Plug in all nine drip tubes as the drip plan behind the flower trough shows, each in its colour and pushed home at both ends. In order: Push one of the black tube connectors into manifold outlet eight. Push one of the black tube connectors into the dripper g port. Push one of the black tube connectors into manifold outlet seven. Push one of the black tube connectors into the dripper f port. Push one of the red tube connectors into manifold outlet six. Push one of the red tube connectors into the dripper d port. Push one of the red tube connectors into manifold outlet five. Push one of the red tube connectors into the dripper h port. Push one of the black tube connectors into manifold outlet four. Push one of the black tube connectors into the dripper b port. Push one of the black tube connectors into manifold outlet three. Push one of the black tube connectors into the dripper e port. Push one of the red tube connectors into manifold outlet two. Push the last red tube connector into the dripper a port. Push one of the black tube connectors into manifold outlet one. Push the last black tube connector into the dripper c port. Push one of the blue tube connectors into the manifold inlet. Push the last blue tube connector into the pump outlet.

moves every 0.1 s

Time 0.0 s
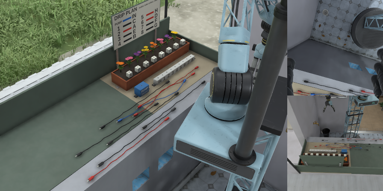C541 R655756587500600500452499412152t500408676i530590678m500590678r470590678e595593555

hold
Ri500503499r500503499
Ri500513494r500513494
Ri500521490r500521490
Ri500528482r500528482
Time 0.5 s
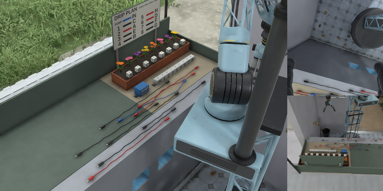C541 R655756587499600500452499412152t500408676i530606671m500590678r470606671e595593555

Ri500521485r500521485
Ri500512490r500512490
hold
Ri500508494r500508494
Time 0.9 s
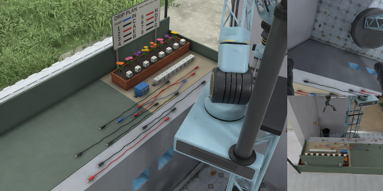C541 R655756587499600500452499412152t500407676i530618663m500590678r470618663e595593555

Ri500507494r500507494
R498499503500499500500t500504500m500497500
R494497509500496500500t500507500m500493500
R492496513500491500500t500510500m500490500
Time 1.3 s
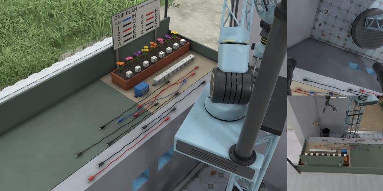C541 R653755590499600500456499410149t500412676i530625657m500585679r470625657e594593555

R491496514499485500500t500511500m500489500
R492496515499480500500t500510499m500489499
R491496516499476500500t500508499m500489499
R490495517499475500500t500507499m500490499
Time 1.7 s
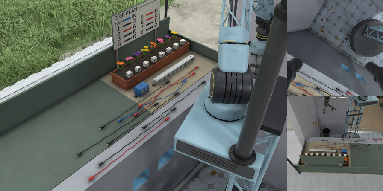C541 R650753596500600498485498401124t500424676i530625657m500571678r470625657e593593555

R489495517498475500500t500506500m500490500
R489495517498475500500t500507500m500489500
R490495517499475500500t500507500m500488500
R490495517499476500500t500508500m500488500e503499498
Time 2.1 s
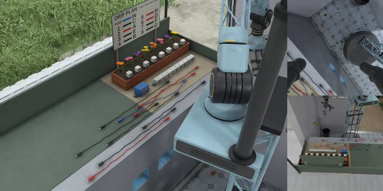C541 R646751604501600496522496403104t500431676i530625657m500558678r470625657e591593556

R491495517499476500500t500509500m500488500e503499499
R490496517499475500500t500509500m500488498
R489496517499475501500t500509500m500488492
R489496516498475500500t500509500m500488488
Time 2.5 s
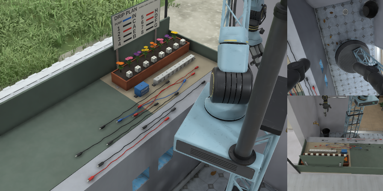C541 R642750611502600494555494417079t500440676i530625657m500543673r470625657e592593556

R490495516498475500500t500509500m500489485
R490495516498476500500t500510500m500490489
R490495517499476500500t500510497m500490494
R490496516499475500500t500511492m500490498
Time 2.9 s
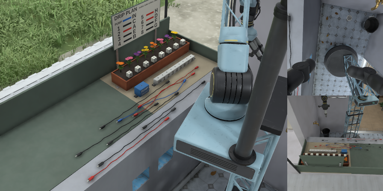C541 R638748618505600493582492443056t500451675i530625657m500530660r470625657e591594556

R490496516499475500500t500511487m500494499
R490496516498476500500t500511484m500495500e505502501
R490496516498476500500t500510488m500496500e505502501
R491496516498475500500t500509493
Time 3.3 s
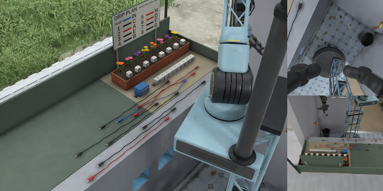C541 R634746625508599492597491476035t500465658i530625657m500523660r470625657e592594557

R490496516499475500500t500507498
R489496516499475500500t500506500
R490497515498475500500t500505501
R490497516498476500500t500506501
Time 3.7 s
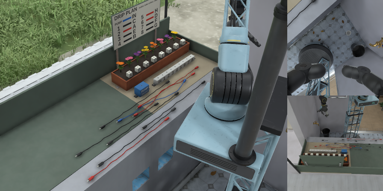C541 R630744631510599493599491513027t500472658i530625657m500522660r470625657e592595558

R490497516499476500500
R490496515499475500500t500501500m500496499
R490496515499475500500t500504497i500497503m500490495r500497503
R491497515498476500500t500499500i500500499m500499500r500500499
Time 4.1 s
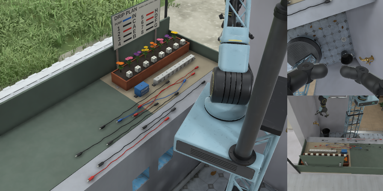C541 R626743638512599495587492548018t500476657i530624658m500517658r470624658e593596559

R491497516498476500500t500501500i500500499m500503501r500500499e507503502
R490497516499475500500i500502498r500502498e508502501
R491497515499475500500e506502501
R491497514499475500500t500501500e505503502
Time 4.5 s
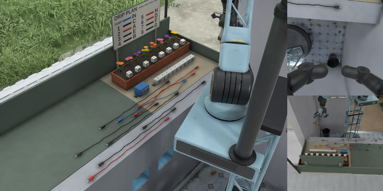C541 R622742645514599498564493576022t500475658i530625656m500521660r470625656e596598560

R490497515499475500500e506503502
R490497515499475500500e507503502
R491497515499476500500e507504502
R491497514499476500500e507504502
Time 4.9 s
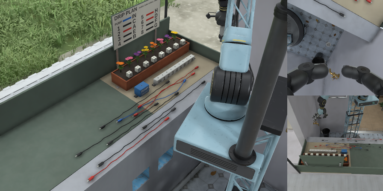C541 R618741651514599501532495594022t500476658i530625657m500521660r470625657e599599561

R491497515499475500500e508505502
R491497515499475500500e509505503
R491498515499476500500
R491497515499476500500
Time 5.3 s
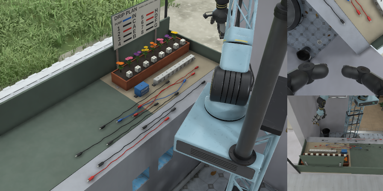C541 R614740658513599504496497600022t500476658i530625657m500521660r470625657e602602562

R491498514499475500500
R492497515499475500500
R492498514499475501500
R492498515499475501500
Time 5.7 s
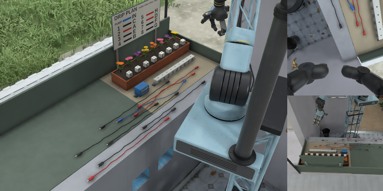C541 R611739664510599506460499592022t500476658i530625657m500521660r470625657e606605564

R491498515499476500500
R491497514499477500500
R492498512499479500500e512510504
R494498511499485500500
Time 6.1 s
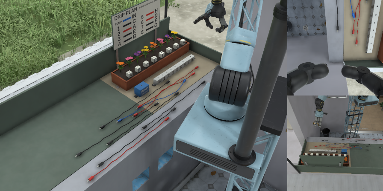C541 R607738670508599507433500574022t500476658i530625657m500521660r470625657e610609566

R494498511499491500500
R494498510500496500500
hold
hold
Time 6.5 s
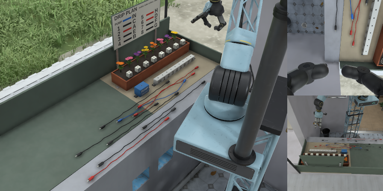C541 R606737673508599507429501570022t500476658i530625657m500521660r470625657e610612568

hold
hold
R499501500
R499503500
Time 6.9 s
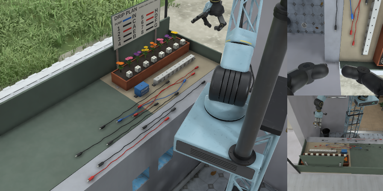C541 R606737673508599507429500570022t500476658i530625657m500521660r470625657e610611568

R500507499e501507500
R500511500e501512499
R500514500e501515499
R500516500e500517499
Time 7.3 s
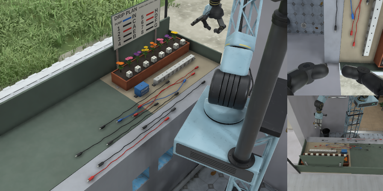C541 R606742673508599507429500570022t500476658i530625657m500521660r470625657e611616568

R500520499e500520499
R500523499e500523500
R500525500e500524501
R500528500e500525502
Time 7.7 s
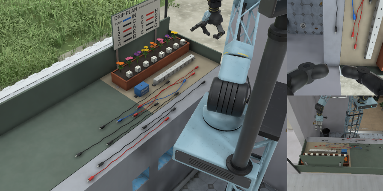C541 R606753673508599507429500570022t500476658i530625657m500521660r470625657e611625568

R500526500e500523501
R500522500e500521500
R500519500e500520499
R500519499e500520499
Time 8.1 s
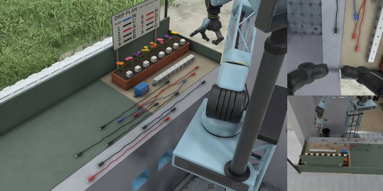C541 R606761673508599507429500570022t500476658i530625657m500521660r470625657e611634569

R500521499e500521500
R500522500e500522500
R499521500e500522500
R499521500e500522500
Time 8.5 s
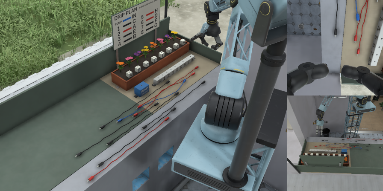C541 R606771673508599507429500570022t500476658i530625657m500521660r470625657e611644569

R500521500e500521500
R500521500e500520500
R500520500e500519500
R500518499e500519499
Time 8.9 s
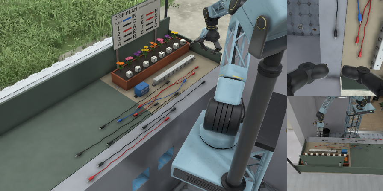C541 R606780673508599507429500570022t500476658i530625657m500521660r470625657e611652569

R500520499e500520499
R500521500e500521500
R500521500e500521500
R500520500e500521499
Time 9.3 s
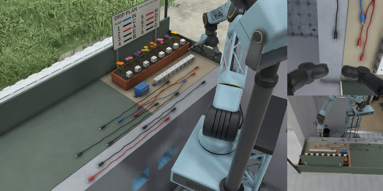C541 R606789673508599507429500570022t500476658i530625657m500521660r470625657e611661569

R500521499e500522499
R500522500e500523500
R500522500e500522500
R500522500e500521500
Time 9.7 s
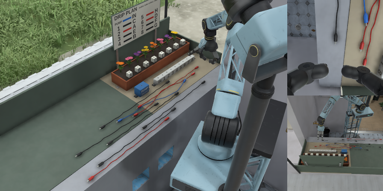C541 R606798673508599507429500570022t500476658i530625657m500521660r470625657e611670569

R500521499e500520500
R500519500e500520500
R500520500e500520500
R500519500e500520499
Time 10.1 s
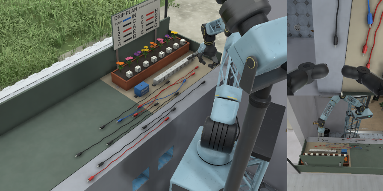C541 R606807673508599507429500570022t500476658i530625657m500521660r470625657e611679569

R500521499e500521500
R499521500e500521500
R500521500e500521500
R500520500e500521499
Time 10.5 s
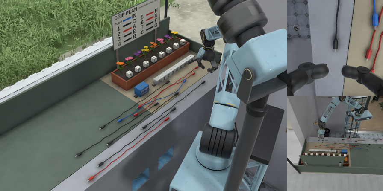C541 R606816673508599507429500570022t500476658i530625657m500521660r470625657e610688569

R500521499e500522499
R500522499e500522500
R500522500e500522500
R500521500e500522500
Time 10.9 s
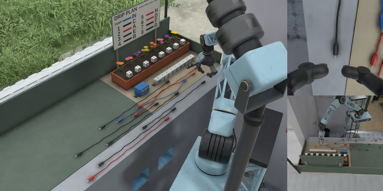C541 R606825673508599507429500570022t500476658i530625657m500521660r470625657e611697568

R500519500e500521499
R500516500e500519498
R500512500e500515498
R500509500e500510499
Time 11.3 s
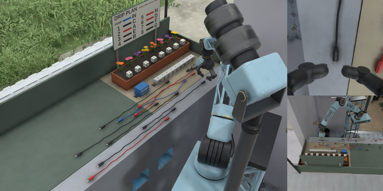C541 R606831673508599507429500570022t500476658i530625657m500521660r470625657e610705568

R500505500e500505500
hold
hold
hold
R495509494500500501500
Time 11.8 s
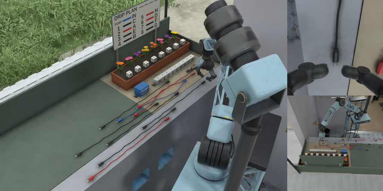C541 R606832673508599507429500570022t500476658i530625657m500521660r470625657e610706568

R491518489
R493520491
R497515497
R500511500
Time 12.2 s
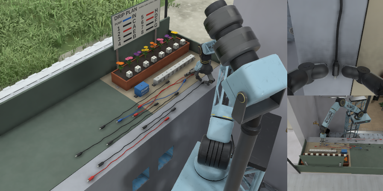C541 R603839671507599507429500570022t500476658i530625657m500521660r470625657e610707569

R500509500
R499507499
R499506499
hold
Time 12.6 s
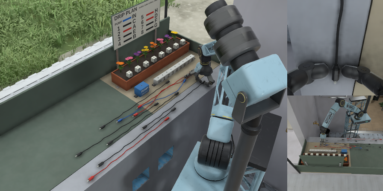C541 R603841671507599508429500570022t500476657i530625657m500522659r470625657e610708570

Rm500500501
Rt500503501m500497501
Rt500504501m500496501
hold
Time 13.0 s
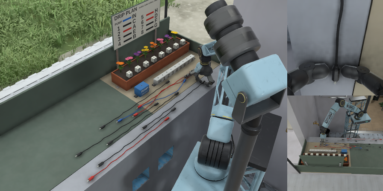C541 R603841670507599508429500570018t500478657i530625657m500520659r470625657e610708570

Rt500503501m500496501
Rt500503501m500496501
Rm500496501
Rt500503501m500496501
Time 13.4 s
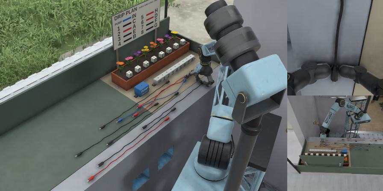C541 R603841670507599507429500570012t500481657i530625657m500516660r470625657e610708570

R500504500t500501499i500499501m500495498r500498501
R500504500t500507496i500493506m500486492r500493506
Rt500513492m500477485r500493506
Rt500514491i500493506m500476484r500492506
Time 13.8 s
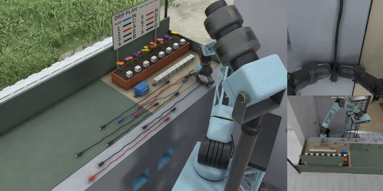C541 R603842671507599508429499570008t500482656i530623658m500513658r470623658e610708570

Rt500516492i500492506m500476485r500492506
Rr500492506
Rt500516492i500492506r500492506
Ri500492506m500476485r500492505
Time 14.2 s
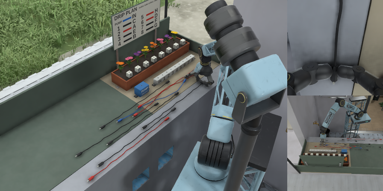C541 R603842671506599508429498570007t500483656i530621660m500513659r470616664e610708570

Rr500492505
Rr500492505
Ri500492506r500492505
hold
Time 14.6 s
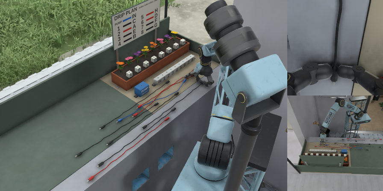C541 R603841671506599509429498570007t500483657i530619661m500513659r470611667e611708569

Rr500492505
R502498498
R502488498499500498500
R501482498503504498500i500492506m500475484r500492505
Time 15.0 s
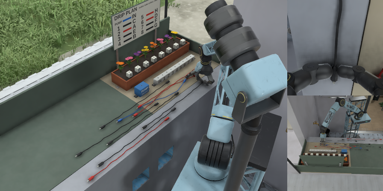C541 R603839670506599509429498571007t500483657i530614665m500513659r470604671e610707568

R500483499509509499500t500516491i500492505m500474484r500492504
R499485498513514500500i500492505r500492504
R499486498516516500500i500492505r500493503
R499485499517518501500i500492505m500474483r500496502
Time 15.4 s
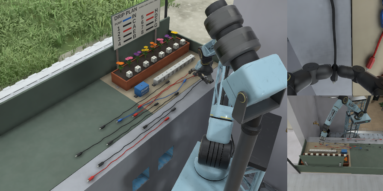C541 R603832670510596527445483582007t500483657i530605671m500513659r470596675e604696562

R498484499517519501500i500492504
R499484500516519502500i500492504
R498484501515519503500e464483487
R499483503515519504500e465487489
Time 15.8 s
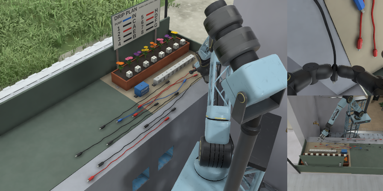C541 R603826671517588544471462588007t500483657i530596675m500513659r470595676e590688555

R498483506515519505500e463491491
R496483509515518508500
R496484511515517510500
R498485514516516512500
